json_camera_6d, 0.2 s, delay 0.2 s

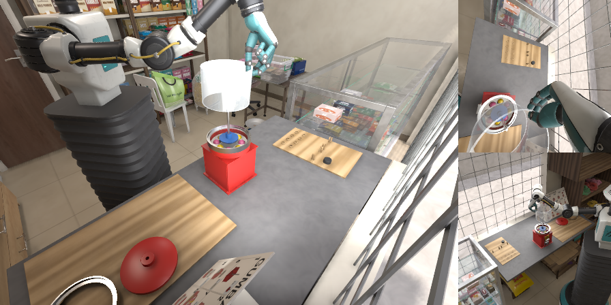R 64 -241 606, -34 87 37, 92 23 32, 0, tips 15 41 124, 24 55 126, 6 55 125, -10 43 56, -22 42 51. Base. Camera 584, -3 -79 -61
{"arm": {"position": [0.064, -0.241, 0.606], "rotation": [-0.193, -0.445, 0.874, 0.921, 0.225, 0.318], "gripper": 0.000, "thumb": [0.015, 0.041, 0.124], "index": [0.024, 0.055, 0.126], "middle": [0.006, 0.055, 0.125], "ring": [-0.010, 0.043, 0.056], "little": [-0.022, 0.042, 0.051]}, "base": [0.000, 0.000, 0.000]}

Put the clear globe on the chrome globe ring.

{"arm": {"position": [0.067, -0.174, 0.658], "rotation": [-0.194, -0.445, 0.874, 0.919, 0.229, 0.321], "gripper": 0.000, "thumb": [0.015, 0.054, 0.119], "index": [0.022, 0.047, 0.123], "middle": [0.006, 0.048, 0.121], "ring": [-0.010, 0.042, 0.056], "little": [-0.022, 0.042, 0.051]}, "base": [0.000, 0.000, 0.000]}
